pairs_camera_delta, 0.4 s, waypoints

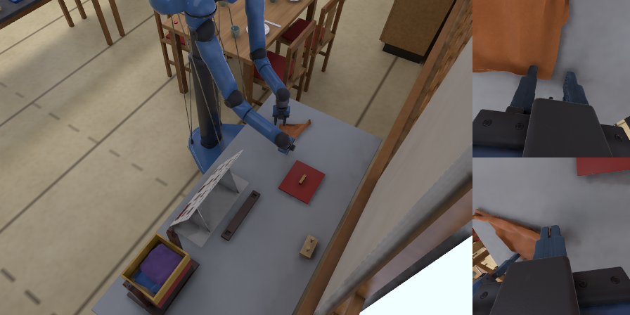R 289 -54 1859, 30 13 95, -46 89 2, 2. L 256 -204 1997, 2 58 81, -99 -7 8, 39. Base. Camera 1531, 0 -58 -82

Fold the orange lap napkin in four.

R: position x=+0 y=+1 z=+0 rotation rx=-0.4 ry=+0.2 rz=+0.1 grip=-2 | L: position x=+0 y=+1 z=+2 rotation rx=-0.1 ry=-0.2 rz=-0.3 | base forward=+0 left=+0 turn_left=+0.0
